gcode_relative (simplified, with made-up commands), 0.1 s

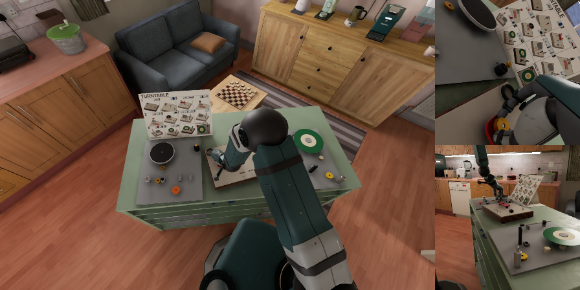R 367 428 87, 16 -6 -99, 40 92 1, 6, tips 12 31 124, 22 61 125, 7 43 65. Base. Head 32 58. Camera -2 210 943, 45 28 -85, 53 -85 0

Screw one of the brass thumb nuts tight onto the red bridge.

G91 G1 X-0.2 Y0.2 Z0.7 A1.2 B2.0 C-3.0 S0.0
M100 (thumb) 0.7 -3.8 1.9
M100 (index) -0.5 3.4 2.1
